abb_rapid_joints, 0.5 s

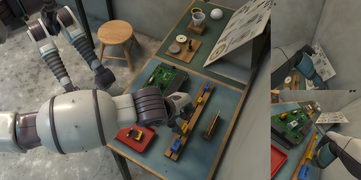R joints 126 29 -93 95 105 -48 -57, 769 108 85, 36 12 -93, -34 94 -1, 22, tips 22 28 154, 22 88 155, 9 54 93. L joints 25 131 31 141 -99 106 10, 560 394 370, 71 28 -65, 37 -93 0, 119, tips 21 13 152, 30 -130 154, 6 -130 154. Torso joints 276. Base. Camera 973 -188 784, -49 29 -82, 59 80 -6
T_ROB_R: MoveAbsJ [126.4,28.6,-92.9,94.8,104.8,-47.7,-57.3], vmax, fine, tool0;
T_ROB_R: g_MoveTo 22.4;
T_ROB_R: Set_thumb [21.7,28.3,153.6];
T_ROB_R: Set_index [22.4,87.9,155.1];
T_ROB_R: Set_middle [8.9,54.1,92.6];
T_ROB_L: MoveAbsJ [25.4,130.5,30.7,140.9,-98.9,105.9,10.1], vmax, fine, tool0;
T_ROB_L: g_MoveTo 119.0;
T_ROB_L: Set_thumb [21.4,13.5,151.9];
T_ROB_L: Set_index [29.9,-129.6,153.6];
T_ROB_L: Set_middle [5.8,-130.1,154.5];
Set_torso [276.2];
Set_base [0.0,0.0,0.0];

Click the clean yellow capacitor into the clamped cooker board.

T_ROB_R: MoveAbsJ [125.9,28.2,-93.1,94.4,103.9,-47.2,-57.0], vmax, fine, tool0;
T_ROB_R: g_MoveTo 22.6;
T_ROB_R: Set_thumb [21.9,27.9,153.7];
T_ROB_R: Set_index [22.4,87.8,155.1];
T_ROB_R: Set_middle [8.8,54.8,92.4];
T_ROB_L: MoveAbsJ [25.4,130.5,30.6,140.9,-98.9,105.9,10.1], vmax, fine, tool0;
